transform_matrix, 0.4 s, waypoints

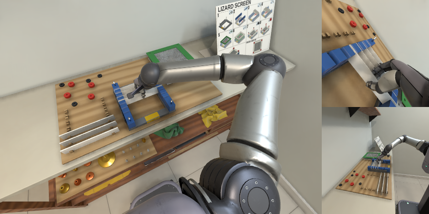R 506 -134 937, -5 0 -100, 100 7 -5, 13, tips 13 26 105, 20 53 105, 5 51 104, -9 34 55. Base. Head -27 56. Camera 113 -34 1414, 51 -25 -82, -45 -89 0
matrix: -0.074 0.996 -0.047 0.506 0.997 0.074 0.003 -0.134 0.007 -0.046 -0.999 0.937; gripper: 0.013; thumb: 0.013 0.026 0.105; index: 0.020 0.053 0.105; middle: 0.005 0.051 0.104; ring: -0.009 0.034 0.055
base: 0.000 0.000 0.000
head: -0.464 0.970

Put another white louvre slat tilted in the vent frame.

matrix: -0.074 0.996 -0.048 0.513 0.997 0.074 0.003 -0.127 0.006 -0.048 -0.999 0.958; gripper: 0.021; thumb: 0.013 0.024 0.104; index: 0.020 0.055 0.105; middle: 0.005 0.062 0.106; ring: -0.008 0.034 0.054
